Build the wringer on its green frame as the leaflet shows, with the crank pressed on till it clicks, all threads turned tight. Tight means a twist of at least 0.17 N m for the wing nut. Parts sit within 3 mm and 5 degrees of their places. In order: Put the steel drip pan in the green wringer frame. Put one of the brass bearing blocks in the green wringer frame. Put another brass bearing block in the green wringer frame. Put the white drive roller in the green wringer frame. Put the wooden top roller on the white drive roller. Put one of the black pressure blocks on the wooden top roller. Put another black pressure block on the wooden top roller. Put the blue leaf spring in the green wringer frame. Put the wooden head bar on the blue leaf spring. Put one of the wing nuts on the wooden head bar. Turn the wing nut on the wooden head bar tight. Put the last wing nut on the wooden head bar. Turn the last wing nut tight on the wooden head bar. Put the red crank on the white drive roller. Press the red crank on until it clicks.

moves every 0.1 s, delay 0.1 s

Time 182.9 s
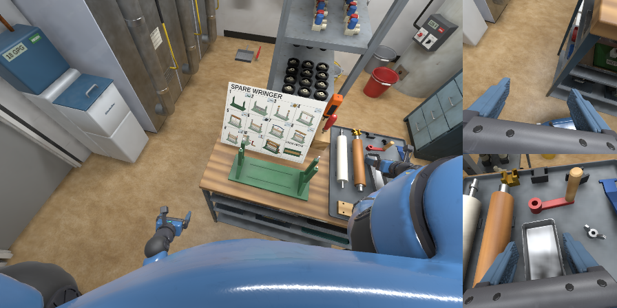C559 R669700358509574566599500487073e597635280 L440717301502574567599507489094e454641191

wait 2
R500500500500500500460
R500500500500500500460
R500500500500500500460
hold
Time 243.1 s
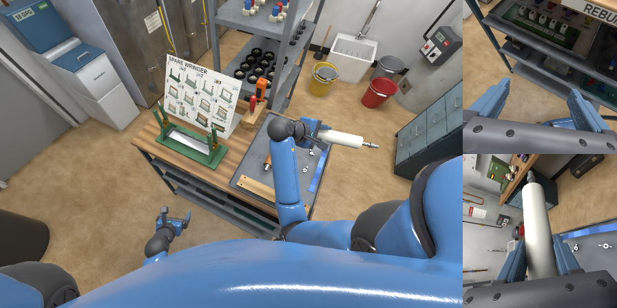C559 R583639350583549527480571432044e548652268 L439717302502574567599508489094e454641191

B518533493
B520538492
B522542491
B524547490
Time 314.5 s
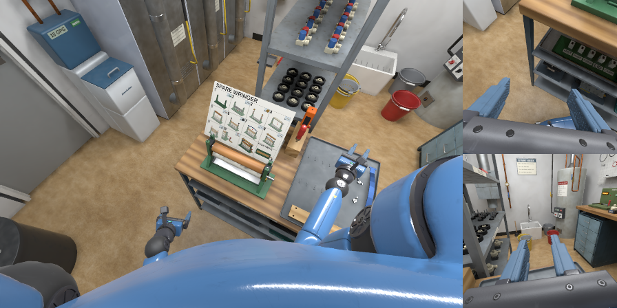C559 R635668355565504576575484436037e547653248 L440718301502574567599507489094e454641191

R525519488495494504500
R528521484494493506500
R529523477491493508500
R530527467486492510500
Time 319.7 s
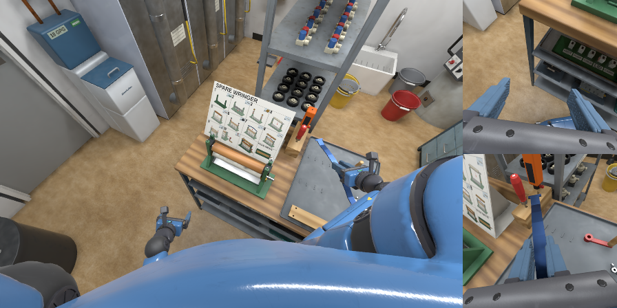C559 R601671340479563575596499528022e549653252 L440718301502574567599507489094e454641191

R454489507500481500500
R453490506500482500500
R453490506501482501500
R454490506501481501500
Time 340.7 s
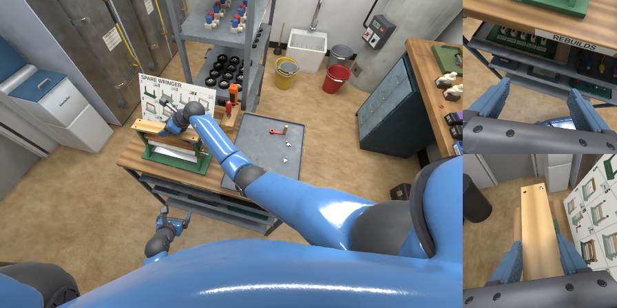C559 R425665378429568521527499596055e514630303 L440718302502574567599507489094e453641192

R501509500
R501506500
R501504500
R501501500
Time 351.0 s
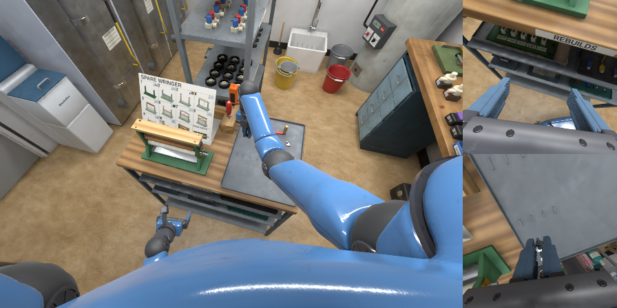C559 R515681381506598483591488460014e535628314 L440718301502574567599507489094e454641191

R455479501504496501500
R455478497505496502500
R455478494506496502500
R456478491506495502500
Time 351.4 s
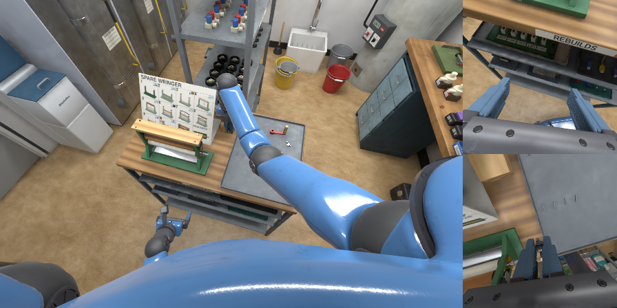C559 R495672382505599490593492465014e525623315 L440718301502574567599507489094e454641191

R457478489506495503500
R457478487505496503500
R457479486504497502500
R460484486502498502500
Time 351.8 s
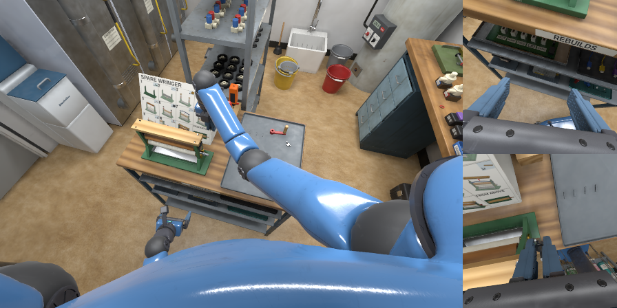C559 R475662376502600498596498471014e516623311 L440718301502574567599507489094e454641191

R465492487501499501500
R477503492
R491512497
R499511500
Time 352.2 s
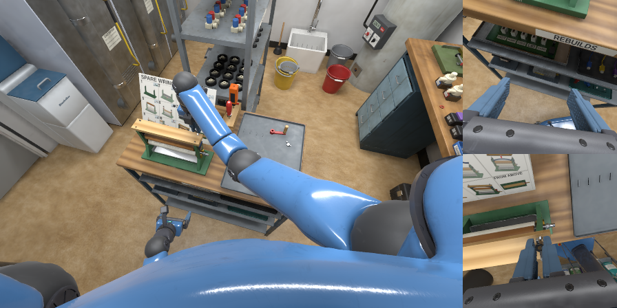C559 R463662372501600500596499472014e509620309 L440718301502574567599507489094e454641191

R502505500
hold
hold
R499499500
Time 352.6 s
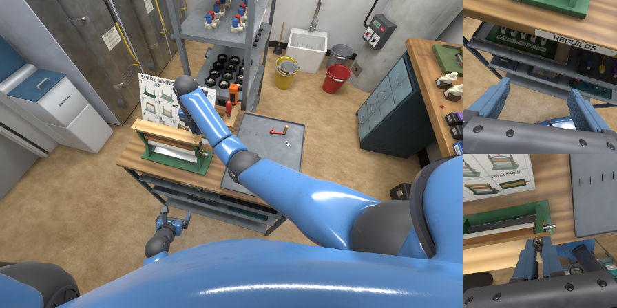C559 R463663372500600500596500472014e509621309 L440718301502574567599507489094e454641191

hold
hold
R500501499
R500502499500500501500
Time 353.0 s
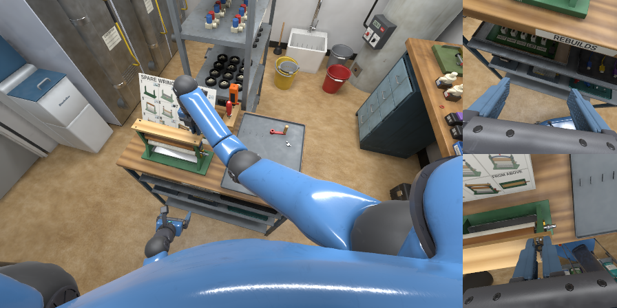C559 R463663372500600500596500472014e509620309 L440718301502574567599507489094e454641191

R499503499
R500505500
R500506500
R500505500500501500500
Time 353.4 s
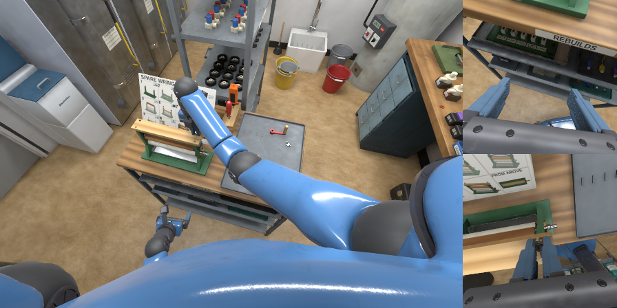C559 R462665372500600500596500472014e509621309 L440718301502574567599507489094e454641191

R499504499500505500500
R499504499500510500500
R500504499499511500500
R501504499499511500500
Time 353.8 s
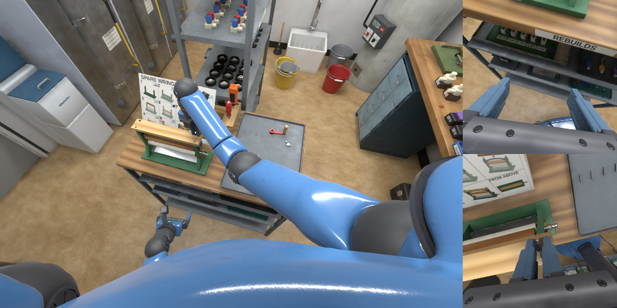C559 R462665372499600500592501461014e509621309 L440718302502574567599507489094e454641191

R501504500499512500500
R500504500499512500500
R500504500500512500500
R500504499500510500500
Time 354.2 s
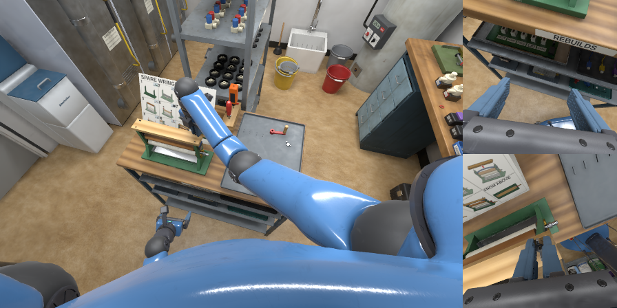C559 R462665372499600500584501445014e509621309 L440718302502574567599507489094e454641191

hold
hold
R500502499500494500500
R500500499500488500500
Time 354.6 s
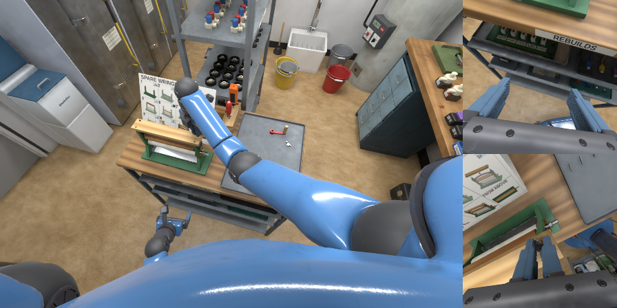C559 R462665372499600500582501443014e509621309 L440718302502574567599507489094e454641191

R500497499499485499500
R500495499499485500500
R500494500500485500500
R500495500500486500500
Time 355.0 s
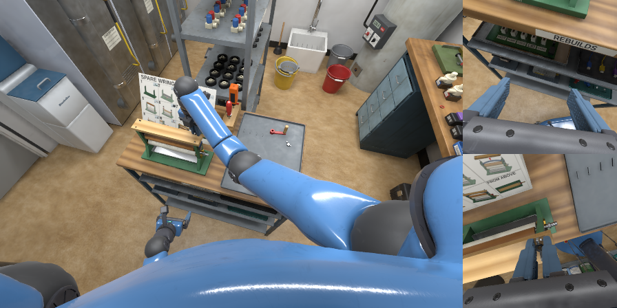C559 R463664371499600499593500462014e509621309 L440718301502574567599507489094e454641191

R500497500500491500500
R500499500
hold
hold
hold
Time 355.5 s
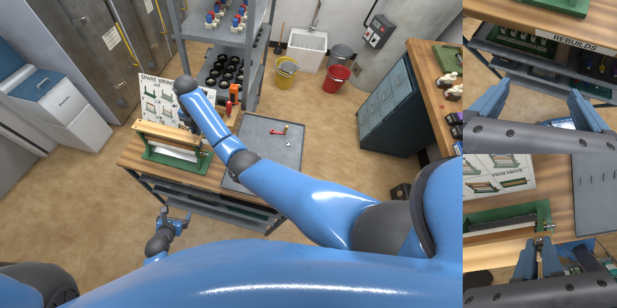C559 R462663371500600499596500473014e509621309 L440718301502574567599507489094e454641191

R501501499501500500500
R501504499
R500506499
R500506500
R500506500500501500500
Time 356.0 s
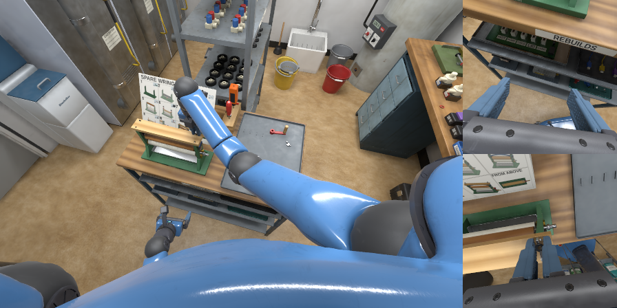C559 R462665371500600500596500473014e509621308 L440718301502574567599507489094e454641191

R500504499500505500500
R500501499500509501500
R500501500500511500500
R501501500500512500500
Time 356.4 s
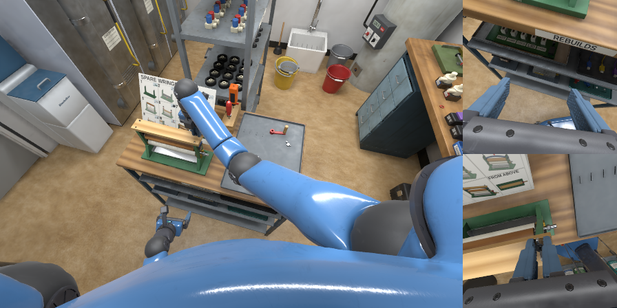C559 R463666371500600500593500464014e509622308 L440718301502574567599507489094e454641191

R500501501500512501500
R499501501500511500500
R499501500500511500500
R500501500500511501500
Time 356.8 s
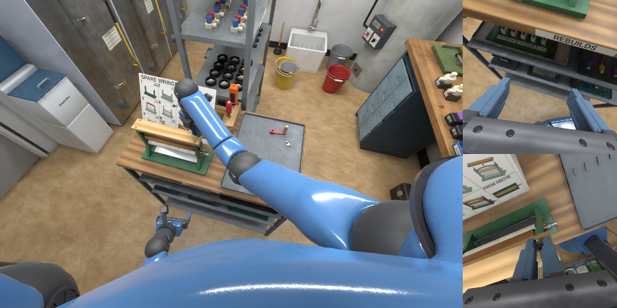C559 R463666372500600500585500448014e509621309 L440718302502574567599507489094e454641191

R500501500500507500500
hold
hold
R500501500500500500526
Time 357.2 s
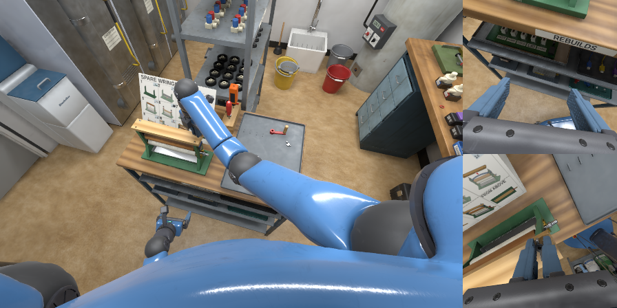C559 R463666371500600500581500441014e509622308 L440718301502574567599507489094e454641191

hold
hold
hold
hold
hold
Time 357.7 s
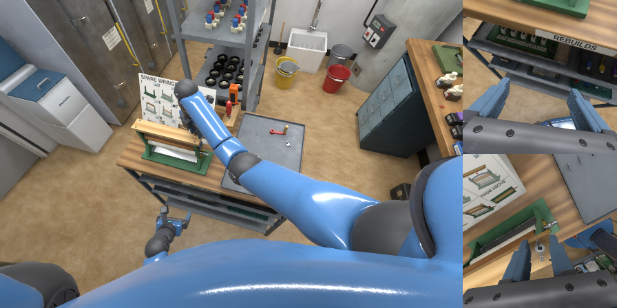C559 R463666371500600500581500441039e510622308 L440718301502574567599507489094e454641191

R500499500
R497494502
R492490502
R486492494
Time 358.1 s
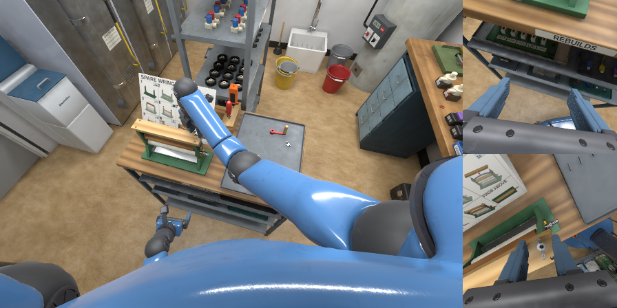C559 R462664372500600500581500441040e509621309 L440718301502574567599507489094e454641191

R482497487
R479500496
R479500511
R491499521
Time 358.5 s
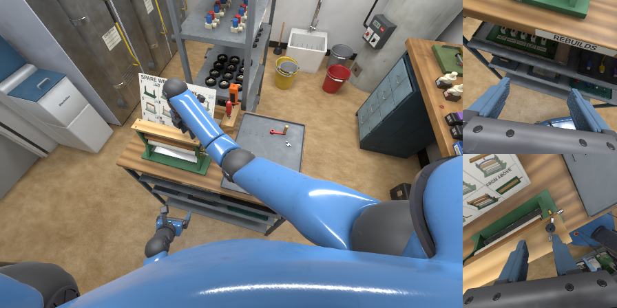C559 R452663371500600500581500441040e503614311 L440718302502574567599507489094e454641191

R506500526
R517500525
R523500518
R524500502
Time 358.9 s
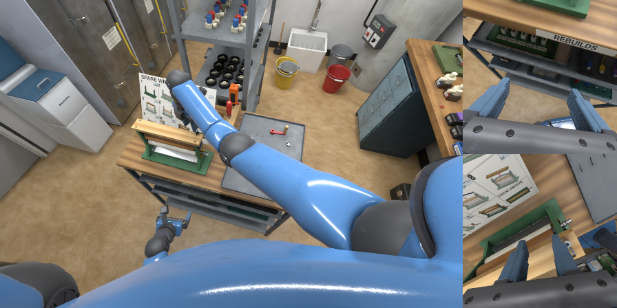C559 R457663380500600500581500441040e504609315 L440718301502574567599507489094e454641191

R521500486
R508500476
R493500473
R482500476
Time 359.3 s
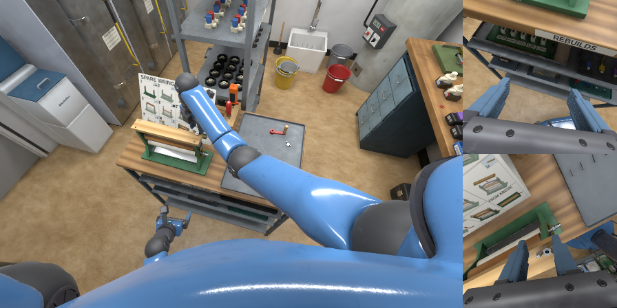C559 R461663373500600501581501441040e508620310 L440718301502574567599507489094e454641191

R477500483
R477500499
R480500514
R493500523
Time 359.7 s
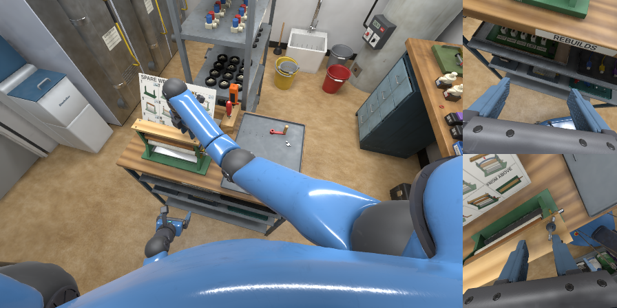C559 R452664372501600500581500441040e503614311 L440718302502574567599507489094e454641191

R508499526
R519499523
R524500516
R524500500
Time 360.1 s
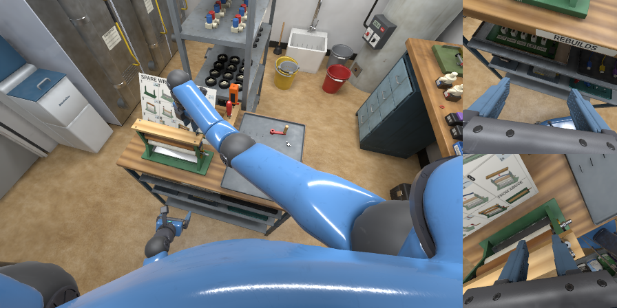C559 R457664380500600500581500441040e504609315 L440718301502574567599507489094e454641191

R520500485
R506500476
R491500474
R480500477
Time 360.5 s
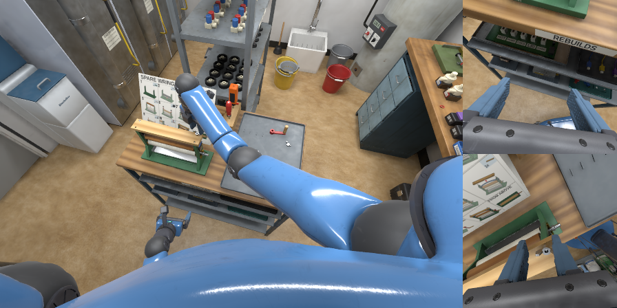C559 R461664373500600501581501441040e508620309 L440718301502574567599507489094e454641191

R476500484
R477500501
R482500516
R495500524
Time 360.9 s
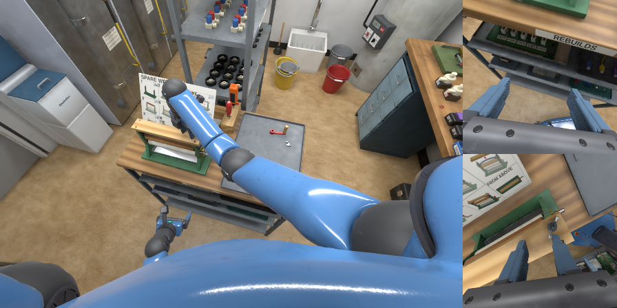C559 R452664372501600500581500441040e503614311 L440718302502574567599507489094e454641191

R510500526
R520500522
R524499514
R523499498
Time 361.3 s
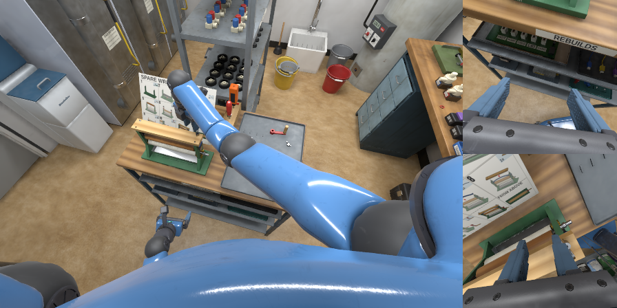C559 R458664380500600500581500441040e504609315 L440718301502574567599507489094e454641191

R518500482
R505501475
R490500474
R479500479
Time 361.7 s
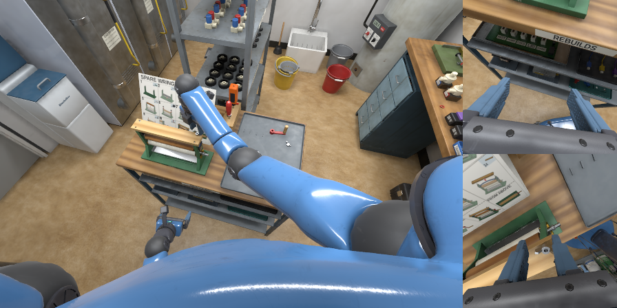C559 R461664372500600501581501441040e508620309 L440718301502574567599507489094e454641191

R476501487
R477500503
R483500517
R497499525
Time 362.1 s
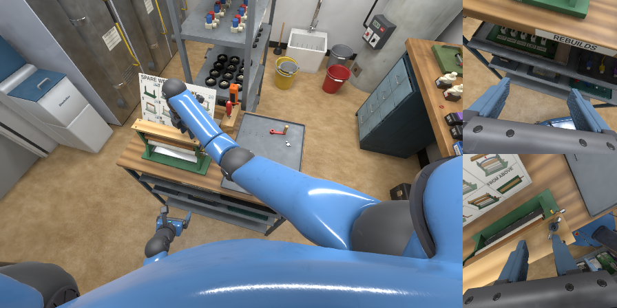C559 R453664371501600500581500441040e504617309 L440718302502574567599507489094e454641191

R512499525
R521500520
R525500511
R522500496
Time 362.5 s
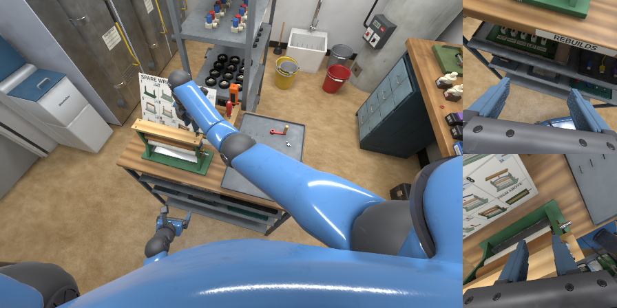C559 R458664380500600500581500441040e504609315 L440718301502574567599507489094e454641191

R516500482
R502500476
R489500477
R494500486
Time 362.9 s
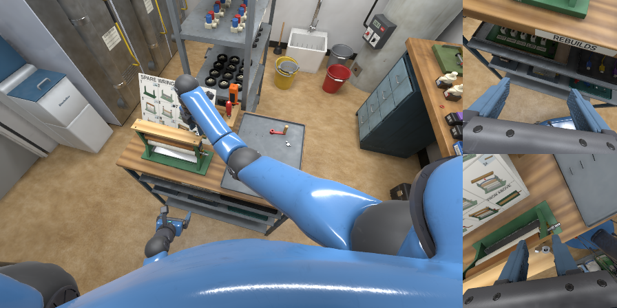C559 R461664372500600501581500441040e508620309 L440718301502574567599507489094e454641191

R505502495
R507505500499500500500
R503507501
R501505501
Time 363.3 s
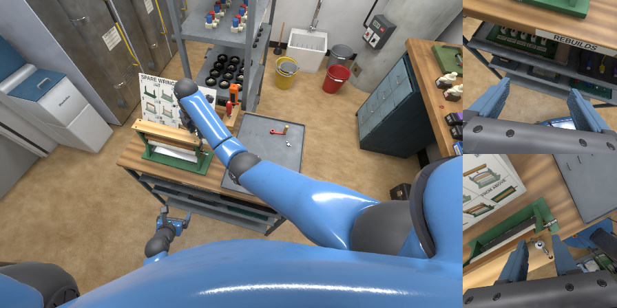C559 R463666371500600500581500441040e510622308 L440718301502574567599507489094e454641191

hold
hold
hold
hold
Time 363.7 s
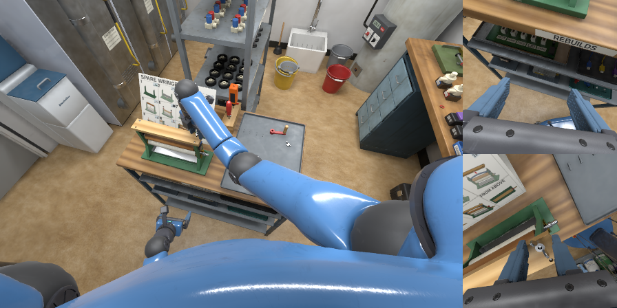C559 R463666371500600500581500441040e510622308 L440718301502574567599507489094e454641191

R500500500500500500460
hold
hold
hold
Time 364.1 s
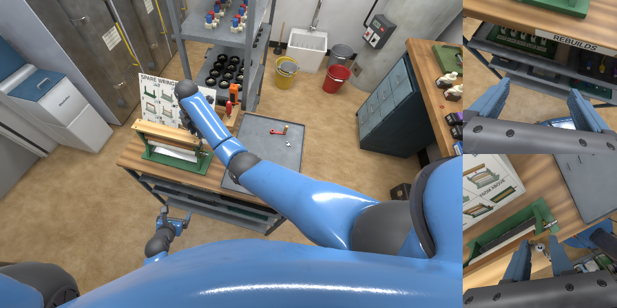C559 R463667371500600500581500441018e509622308 L440718301502574567599507489094e454641191

R500499500
hold
R500499500500503500500
R500499500500519500500
